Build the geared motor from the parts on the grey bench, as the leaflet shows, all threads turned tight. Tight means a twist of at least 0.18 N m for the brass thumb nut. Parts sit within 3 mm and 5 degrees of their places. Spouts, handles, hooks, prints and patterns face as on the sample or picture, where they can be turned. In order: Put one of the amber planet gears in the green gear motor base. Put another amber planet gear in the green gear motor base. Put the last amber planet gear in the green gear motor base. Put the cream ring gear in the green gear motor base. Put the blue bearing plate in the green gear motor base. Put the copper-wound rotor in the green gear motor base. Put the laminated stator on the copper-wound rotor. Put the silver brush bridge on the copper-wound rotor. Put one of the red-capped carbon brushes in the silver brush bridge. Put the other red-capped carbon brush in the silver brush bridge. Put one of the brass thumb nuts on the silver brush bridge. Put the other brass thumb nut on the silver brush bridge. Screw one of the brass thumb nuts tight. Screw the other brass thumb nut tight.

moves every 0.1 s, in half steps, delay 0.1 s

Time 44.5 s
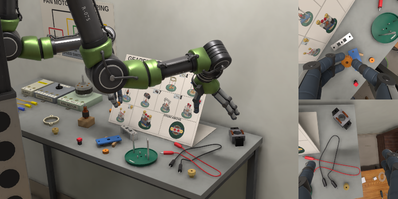C523 R548671614530594517579485441126t500425646i512574647m488574647e464614564 L464676653518598501482505402012t500514645i512485647m488486646e372615647

L562516353503584504500
L557522362504582505500
L551528377506578506500
L544530394507574508500
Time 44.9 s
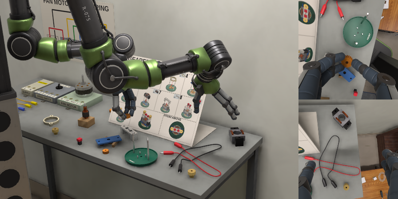C523 R548671614530594517579485440126t500425646i512574647m488574647e464614564 L473679631515599497442506419012t500514645i512485647m488486646e387617652

L534530416507564508500i500509496m500506498
L526526437507554508500
L516522459505540507500
L507516474504528505500
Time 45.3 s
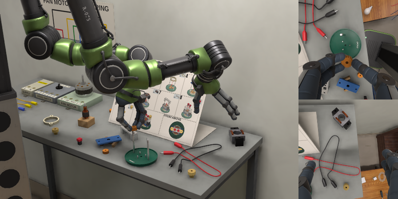C523 R548671614530594517579486440126t500425646i512574647m488574647e464614564 L479684618509600497418506443011t500515645i512486646m488486646e403616649

L502508488501516503500
hold
L498500499
L498500499500502500500
